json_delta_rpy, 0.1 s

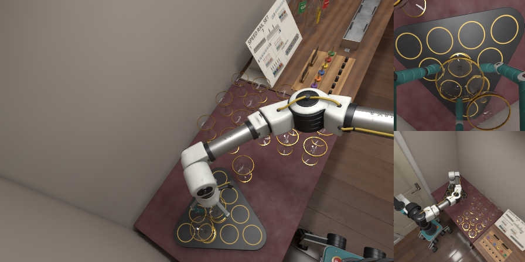R 625 3 132, 0 0 -100, -19 98 0, 79, tips 0 -45 199, 40 24 199, -40 24 199. Base. Camera 412 174 1069, 37 -41 -83, -90 -40 -20

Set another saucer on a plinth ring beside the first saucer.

{"arm": {"position": {"x": 0.0, "y": -0.4, "z": -0.2}, "grip": 0.47, "thumb": {"thumb_x": 0.0, "thumb_y": -1.4, "thumb_z": 0.2}, "middle": {"middle_x": -1.0, "middle_y": 0.7, "middle_z": -0.3}}}
